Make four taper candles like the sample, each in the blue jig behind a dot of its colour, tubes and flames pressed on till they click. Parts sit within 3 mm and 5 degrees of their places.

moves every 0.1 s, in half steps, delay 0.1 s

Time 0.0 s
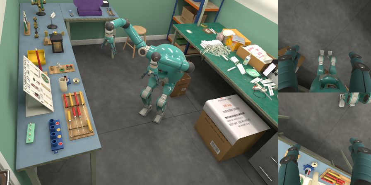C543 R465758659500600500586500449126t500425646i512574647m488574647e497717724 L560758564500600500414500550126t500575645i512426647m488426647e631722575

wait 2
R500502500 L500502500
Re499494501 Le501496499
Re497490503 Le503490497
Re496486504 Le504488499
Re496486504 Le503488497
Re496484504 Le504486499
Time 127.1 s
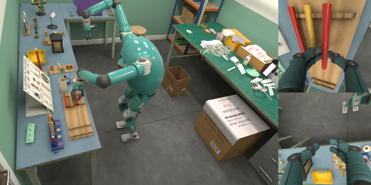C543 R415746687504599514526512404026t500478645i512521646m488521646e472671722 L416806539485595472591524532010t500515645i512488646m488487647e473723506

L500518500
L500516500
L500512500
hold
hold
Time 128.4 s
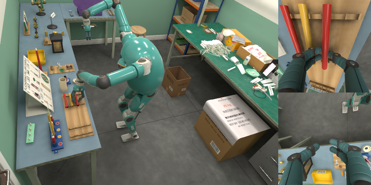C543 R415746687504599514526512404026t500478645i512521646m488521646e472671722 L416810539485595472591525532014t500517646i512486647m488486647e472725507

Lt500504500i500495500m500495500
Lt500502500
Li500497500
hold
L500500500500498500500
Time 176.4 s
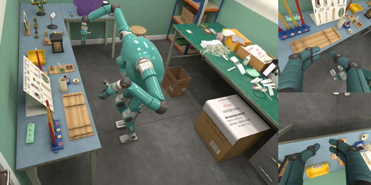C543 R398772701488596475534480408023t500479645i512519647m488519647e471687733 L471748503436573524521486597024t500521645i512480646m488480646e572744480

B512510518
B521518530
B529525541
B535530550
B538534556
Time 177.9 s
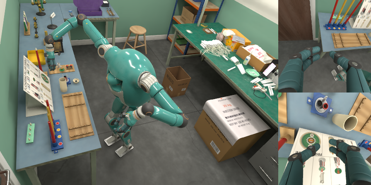C543 R356772589499596473568481429023t500479645i512519647m488519647e411687648 L502749436432573497481486597024t500521645i512480646m488480646e603744457

B502501502
B503502504
B504503506
B505504506
B505504507
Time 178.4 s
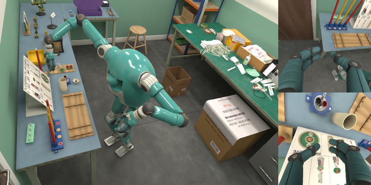C543 R355772586499596472568480430023t500479645i512519647m488519647e410687646 L503748435432573496479486597024t500521645i512480646m488480646e604744457

B506505508
R500500500 B506505509
B507506509
B507506510
B507506511
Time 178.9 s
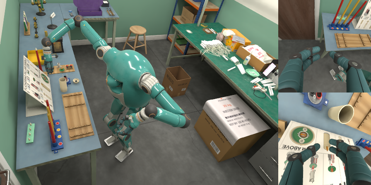C543 R354772577500596472571480432023t500479645i512519647m488519647e407687639 L506748431432573494476487596024t500521645i512480646m488480646e607744455

B508506512
B508507512
B508507512
B508507512
B509507512
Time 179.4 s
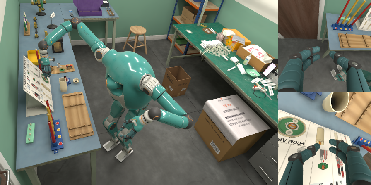C543 R353772565501596472574480435023t500479645i512519647m488519647e403687629 L512748425433573491472486595024t500521645i512480646m488480646e611744454

B509507512
B508506511
B508506511
B508506511
B507506511
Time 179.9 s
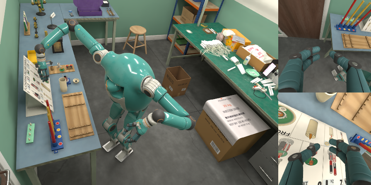C543 R352772551502596472577480439023t500479645i512519647m488519647e399687616 L517748419433573487468487594024t500521645i512480646m488480646e615744452

B506506510
B506505509
B506505508
B505504507
B505504506
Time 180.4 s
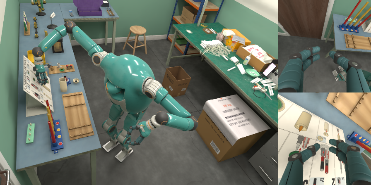C543 R353772541503596473578480441023t500479645i512519647m488519647e397687608 L522748415433573485465486593024t500521645i512480646m488480646e618744451

B504503505
B503502504
B502501503
hold
hold
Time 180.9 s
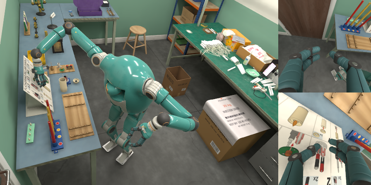C543 R352772537504596473579480442023t500479645i512519647m488519647e396687605 L523748413434573484463486592024t500521645i512480646m488480646e620744451

B500501500
B500501501
hold
B501501502
B502501502
B502501502
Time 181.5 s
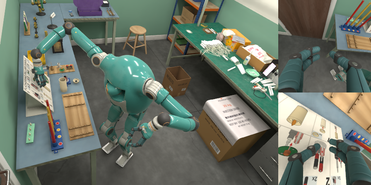C543 R353772536504596472580480443023t500479645i512519647m488519647e396687604 L524748413434573484463487592024t500521645i512480646m488480646e620744451

B502501502
B502502503
B503502504
B503502504
B503502504
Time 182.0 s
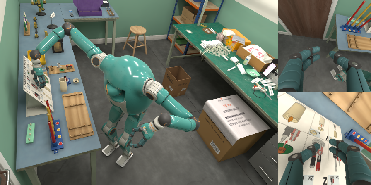C543 R353772533504596473580480443023t500479645i512519647m488519647e395687601 L525748412434573483462487592024t500521645i512480646m488480646e621744450

B503503504
B503503505
B503503505
B503503505
B504503505
